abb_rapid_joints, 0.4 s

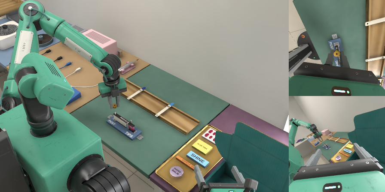R joints -7 42 65 126 -55 88 -14, 342 -440 241, 60 79 -14, 76 -61 -22, 110. L joints 134 34 -128 125 -64 64 139, 441 141 102, 0 0 -100, 91 -41 0, 21. Torso joints 478. Base. Camera -228 -728 1030, 54 55 -63, 70 -72 -3
T_ROB_R: MoveAbsJ [-6.9,41.5,64.8,126.5,-55.4,88.4,-14.3], vmax, fine, tool0;
T_ROB_R: g_MoveTo 110.0;
T_ROB_L: MoveAbsJ [133.9,33.6,-127.6,125.1,-63.9,63.6,139.3], vmax, fine, tool0;
T_ROB_L: g_MoveTo 21.0;
Set_torso [478.3];
Set_base [0.0,0.0,0.0];

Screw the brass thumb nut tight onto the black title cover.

T_ROB_R: MoveAbsJ [-6.8,41.7,64.8,126.4,-55.4,88.4,-14.2], vmax, fine, tool0;
T_ROB_L: MoveAbsJ [134.8,32.6,-129.6,125.2,-63.5,61.8,145.1], vmax, fine, tool0;
T_ROB_L: g_MoveTo 16.1;
Set_torso [477.2];
Set_base [0.0,0.1,0.0];
